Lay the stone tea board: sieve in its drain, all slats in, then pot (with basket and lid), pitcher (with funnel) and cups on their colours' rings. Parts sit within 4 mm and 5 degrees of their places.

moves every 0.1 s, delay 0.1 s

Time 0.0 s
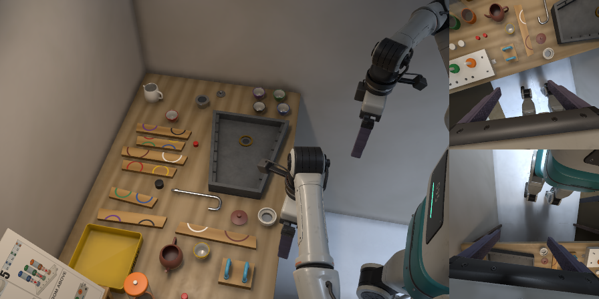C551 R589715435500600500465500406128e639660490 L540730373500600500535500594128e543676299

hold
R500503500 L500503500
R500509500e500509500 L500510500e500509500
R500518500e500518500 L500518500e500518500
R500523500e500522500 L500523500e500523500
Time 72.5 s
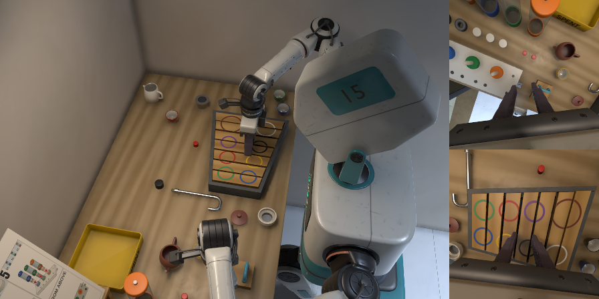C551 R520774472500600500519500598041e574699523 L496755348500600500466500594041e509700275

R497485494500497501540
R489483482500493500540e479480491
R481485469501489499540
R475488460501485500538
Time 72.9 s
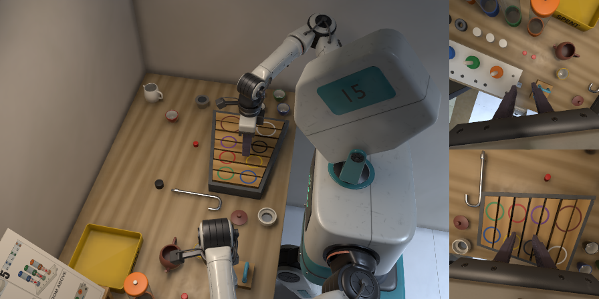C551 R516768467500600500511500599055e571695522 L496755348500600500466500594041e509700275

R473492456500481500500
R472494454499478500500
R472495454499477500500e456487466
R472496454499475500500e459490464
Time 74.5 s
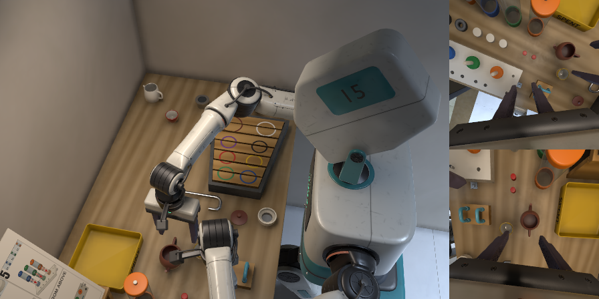C551 R467766386501600500403501525082e511693450 L496755348500600500466500594041e509700275

R487514485500495502500
R493509494500498502500
R497503499
R498501500
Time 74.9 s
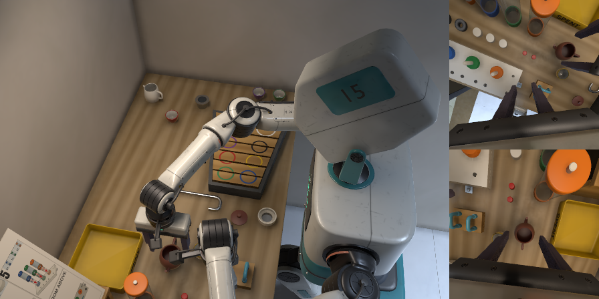C551 R462770380500600500401500517082e511699437 L496755348500600500466500594041e509700275

hold
hold
R500500501
hold
hold
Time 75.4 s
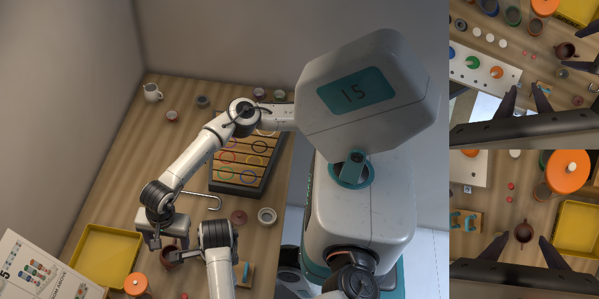C551 R462771380500600500402500517082e511699437 L496755348500600500466500594041e509700275

R500509501500499500500
R501518502
R501523501
R500523500
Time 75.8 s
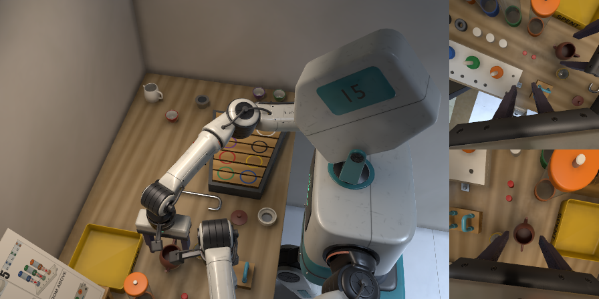C551 R462776381500600500401500517082e510702438 L496755348500600500466500594041e509700275

R500520500
R500513500
R500506500
R500502500
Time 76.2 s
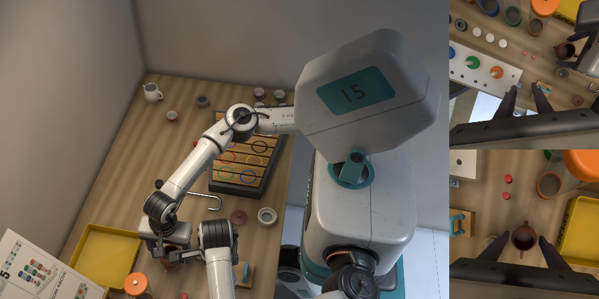C551 R462783381500600500401500517082e510705438 L496755348500600500466500594041e509700275

hold
R500500500500500500477
hold
hold
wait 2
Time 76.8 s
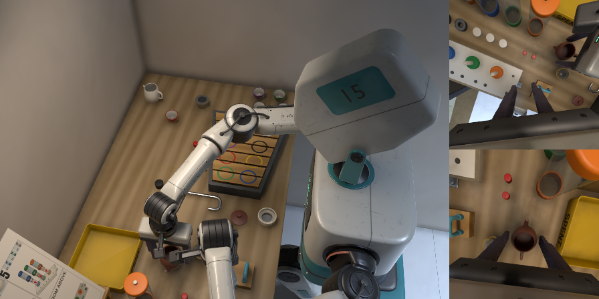C551 R462784381500600500401500517082e510706438 L496755348500600500466500594041e509700275

hold
hold
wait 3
R501492501500501500500
R502483504500502500500
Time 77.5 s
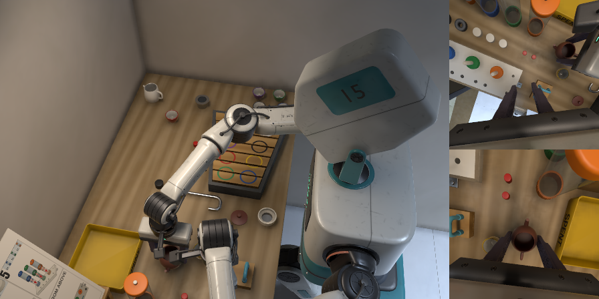C551 R462783381500600500401500517067e510706438 L496755348500600500466500594041e509700275

R505476517500505500500e501479521
R510475531500509499500
R514478541499513499500
R517483546500515499500
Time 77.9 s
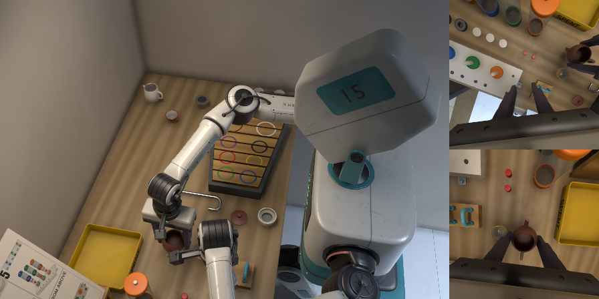C551 R465773390500600500404500527067e510698447 L496755348500600500466500594041e509700275

R518486548500517499500
R517489548500519499500
R517491549501520499500
R517492550501520499500
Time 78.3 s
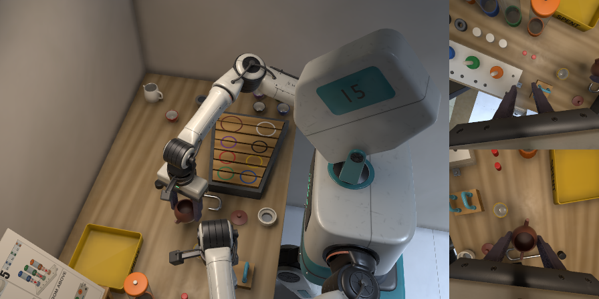C551 R473768411500600499414500552067e515691470 L496755348500600500466500594041e509700275

R517493550500521499500e525489543
R517494550500522499500
R518495550501522500500
R518495550501523500500
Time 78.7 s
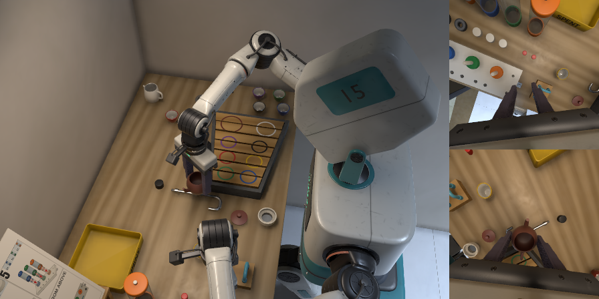C551 R481765433500600499436500577067e526686489 L496755348500600500466500594041e509700275

R517495550500523499500
R517496549500522499500
R517497549501521499500e534502528
R517497549501521500500e536504526
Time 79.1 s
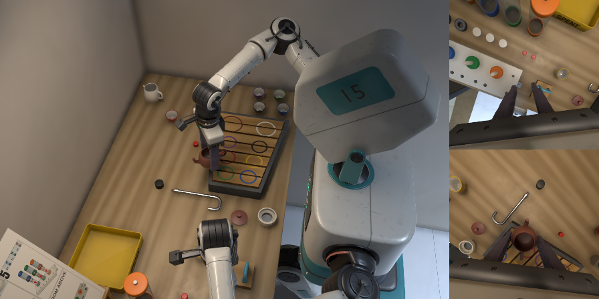C551 R489763455500600499466501594067e541687506 L496755348500600500466500594041e509700275

R517498549501520499500e537506524
R518499550500519499500e537509521
R517499549500518500500
R517501549501516500500
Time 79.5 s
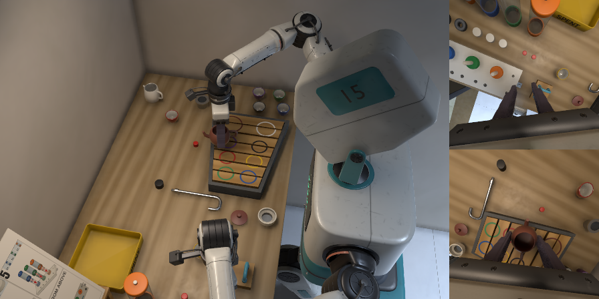C551 R497762477500600499496501600067e558690517 L496755348500600500466500594041e509701275

R517505548501514499500
R515508544501512500500
R511511532501508500500
R506512518501504499500
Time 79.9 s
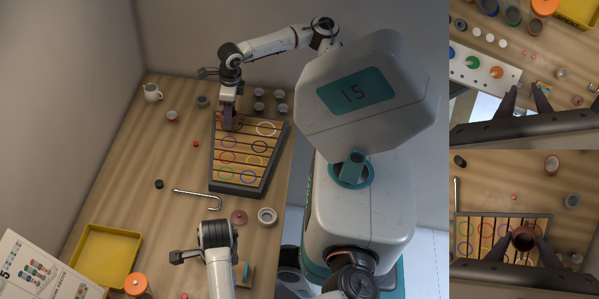C551 R504765497500600499517501599067e574698523 L496755348500600500466500594041e509700275

R502508508501502499500
R500503503
R500500500500500501500
hold
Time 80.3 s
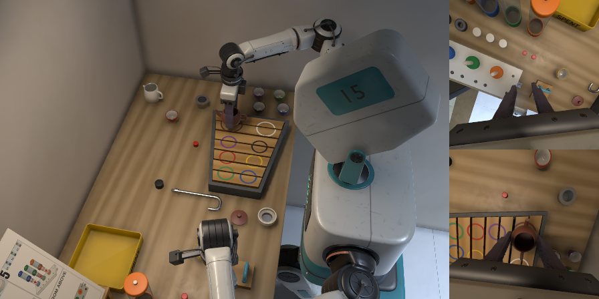C551 R505768501500600500519500598067e576700524 L496755348500600500466500594041e509700275

hold
R500500500
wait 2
R501503500
R501507499
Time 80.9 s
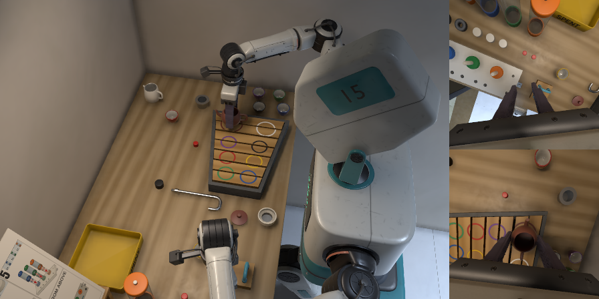C551 R505768500500600500519500598067e577700524 L496755348500600500466500594041e509700275

R501508499
R501506500
hold
R500501500500500500510
